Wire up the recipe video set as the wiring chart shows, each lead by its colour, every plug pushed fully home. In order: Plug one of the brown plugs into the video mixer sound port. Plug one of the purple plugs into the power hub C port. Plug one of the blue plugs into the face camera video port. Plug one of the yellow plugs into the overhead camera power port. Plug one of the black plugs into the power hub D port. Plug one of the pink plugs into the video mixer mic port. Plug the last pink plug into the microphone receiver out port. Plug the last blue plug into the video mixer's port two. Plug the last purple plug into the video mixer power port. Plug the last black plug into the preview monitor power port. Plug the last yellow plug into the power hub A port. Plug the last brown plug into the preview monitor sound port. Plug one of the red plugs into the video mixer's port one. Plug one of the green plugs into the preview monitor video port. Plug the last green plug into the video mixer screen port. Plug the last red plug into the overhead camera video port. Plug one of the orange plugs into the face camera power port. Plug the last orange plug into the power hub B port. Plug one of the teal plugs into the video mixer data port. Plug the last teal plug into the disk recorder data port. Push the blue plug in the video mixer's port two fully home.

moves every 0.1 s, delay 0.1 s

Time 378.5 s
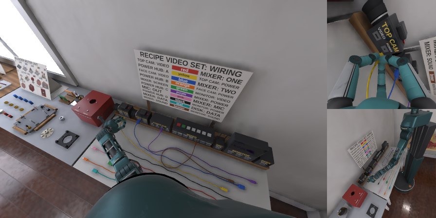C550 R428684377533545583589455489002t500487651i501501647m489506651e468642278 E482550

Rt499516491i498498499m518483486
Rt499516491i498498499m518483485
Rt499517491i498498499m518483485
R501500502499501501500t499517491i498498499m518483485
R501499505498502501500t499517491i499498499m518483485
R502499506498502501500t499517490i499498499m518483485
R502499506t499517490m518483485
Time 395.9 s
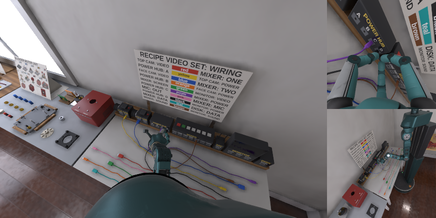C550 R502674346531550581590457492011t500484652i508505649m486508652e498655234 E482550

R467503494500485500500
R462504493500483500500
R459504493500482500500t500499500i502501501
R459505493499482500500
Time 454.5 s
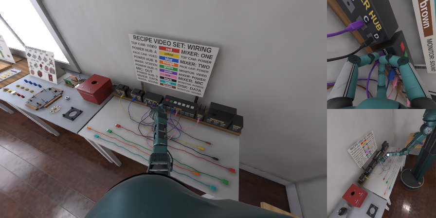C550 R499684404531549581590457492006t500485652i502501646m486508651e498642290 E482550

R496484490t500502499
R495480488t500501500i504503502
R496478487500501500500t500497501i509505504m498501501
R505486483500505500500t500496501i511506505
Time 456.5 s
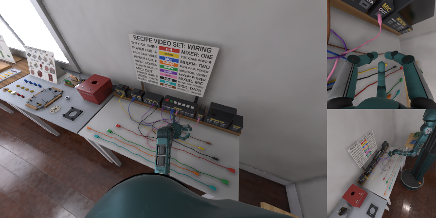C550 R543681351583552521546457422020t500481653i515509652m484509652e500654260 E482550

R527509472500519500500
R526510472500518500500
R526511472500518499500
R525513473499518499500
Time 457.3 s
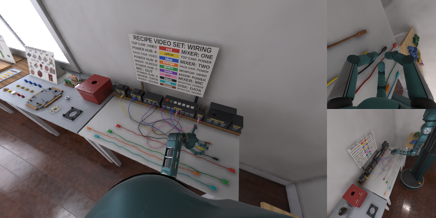C550 R565690326582552475500457410020t500481653i516509652m484509652e502654260 E482550

R506505493500505500500
R502502497
R501500499
hold
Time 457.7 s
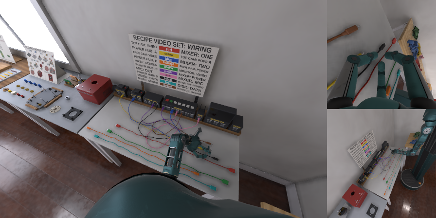C550 R568693322579552468492457410020t500481653i516509652m484509652e503653261 E482550

hold
hold
R512502496500501499500
R523505491
R528506489500501500500
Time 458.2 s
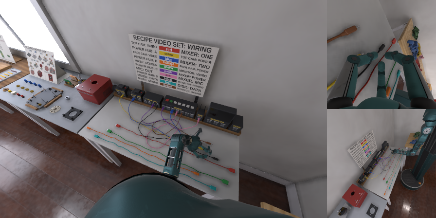C550 R570693322579551467491457410020t500481653i516509652m484509652e504653261 E482550

R527506489
R520507492
R512509495
R505509498
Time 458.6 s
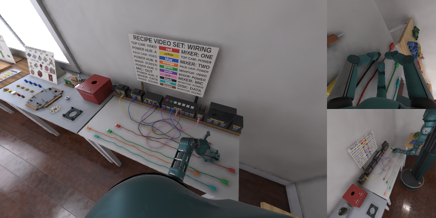C550 R581696317579552466490457410020t500481653i516509652m484509652e506653261 E482550

R501507499
R500505500
hold
R500504500
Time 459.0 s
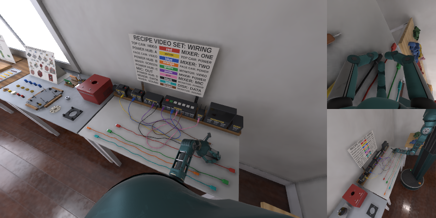C550 R583699317579551467490457410020t500481653i516509652m485509652e507653261 E482550

Rt500506499i496498500m503498500
Rt500506500
Rt500505500i496497500
Rt500499500i495497500m499500500
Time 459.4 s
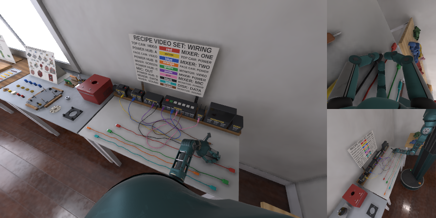C550 R583699317579551467491456411014t500485653i513508653m486508652e507653261 E482550

Rt500509495i490494494m511494494
Rt500518490i480489486m521488487
Rt500525485i475486479m529484479
Rt500523487i483490486
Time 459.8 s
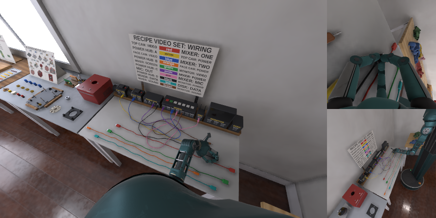C550 R583699317579552467491456411003t500487652i502501647m488507651e507653261 E482550

Rm527484480
hold
R500500500t500523486
R500496500
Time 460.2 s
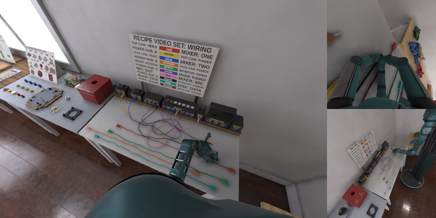C550 R583699317579551467491456410001t500488652i500500646m488507651e507653261 E482550

R500491501
R500485501t500521488i488493490m524486483
R499486500t500516491i492495494m519489488
hold
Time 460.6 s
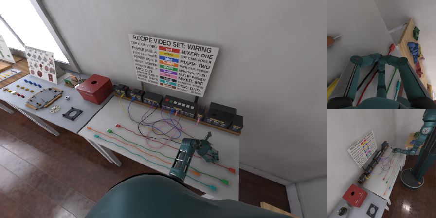C550 R582695317579552467491457410001t500488652i500500646m488507651e506653260 E482550

hold
hold
R500500501
hold
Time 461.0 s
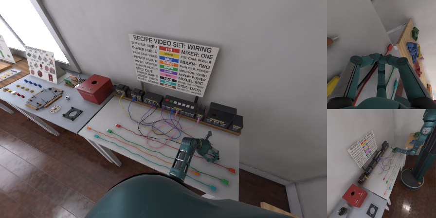C550 R582694317579552467491457410001t500488652i500500646m488507651e506653260 E482550

R500499500
R500496502500497500500
R499492504500493500500
R499489507500489500500
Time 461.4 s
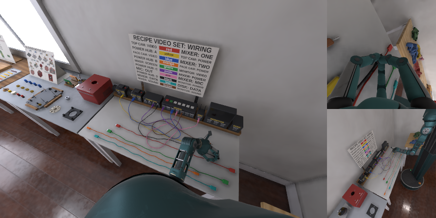C550 R582693317580552468492457410001t500488652i500500646m488507651e506653260 E482550

R499486509500485500500
R499484512500483500500
R499484515500482500500
R498486517499482500500
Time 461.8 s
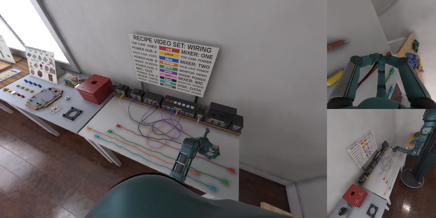C550 R582687322584552485511457410001t500488652i500500646m488507651e505654256 E482550

R498487519499481499500
R499488521500481499500
R499490522500481500500
R499491523500482500500
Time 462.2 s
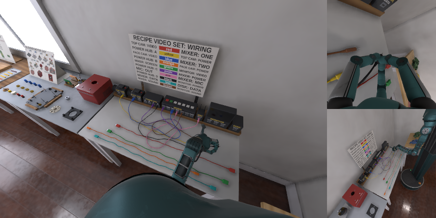C550 R581681331586551508534456417001t500488652i500500646m488507651e505654255 E482550

R499491523500482499500
R499493523500481499500
R499495523500481500500
R499497522500481500500
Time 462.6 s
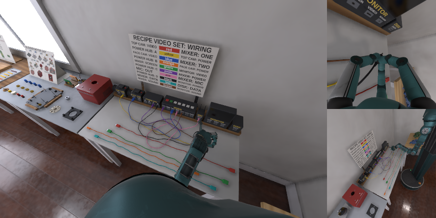C550 R580678341580550531555455430001t500488652i500500646m488507651e507654257 E482550

R499499522500481500500
R500500521501481500500
R501503520501481500500
R501505520500481500500
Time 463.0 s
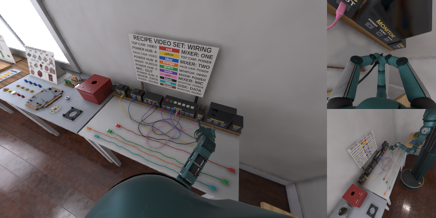C550 R579677351569550553573456448001t500488652i500500646m488507651e512652261 E482550

R501507519500482500500
R501508518500482500500
R500509517500482500500
R500508514501483500500t500518490i491495493m521488486
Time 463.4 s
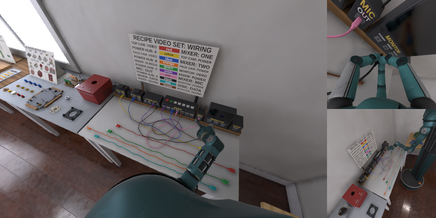C550 R579680360552550569584456469001t500488652i500500646m488507651e519650266 E482550

R500508512501486501500t500516491i492495494m520489487
R500506508500490501500
R500503506500493500500
R500502503500496500500
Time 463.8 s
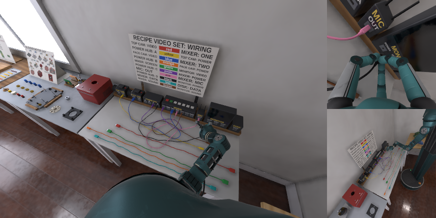C550 R579683366536549579589457487001t500488652i500500646m488507651e526646271 E482550

R500501501500498500500
hold
hold
hold
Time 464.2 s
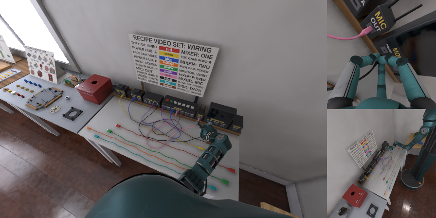C550 R579684367533549581589456490001t500488652i500500646m488507651e528645272 E482550

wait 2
R500500502500499500500
R501500504
R502501505501499500500
R502501505501499499500
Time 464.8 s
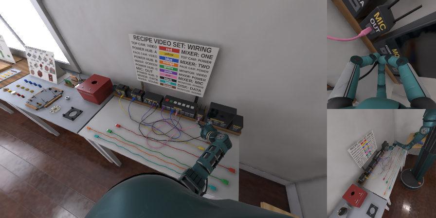C550 R579684368532549581590456491001t500488652i500500646m488507651e529644273 E482550

R502500505
R501500505500499500500
R502500505
R502500504
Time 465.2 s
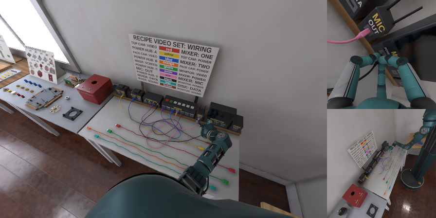C550 R580684370531548582589456492001t500488652i500500646m488507651e530643275 E482550

R502500505t500517491i491495494m520488487
R503501507t500519489i489494491m523487484
R503501508t500522487i486492489m526485481
R503501509t500523486i485491488m527484480
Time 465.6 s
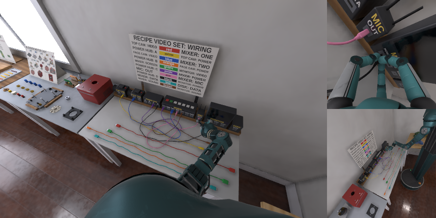C550 R581684372531548582590456492001t500488652i500500646m488507651e532642277 E482550

R504501510
R505501511
R505502512
R504502511
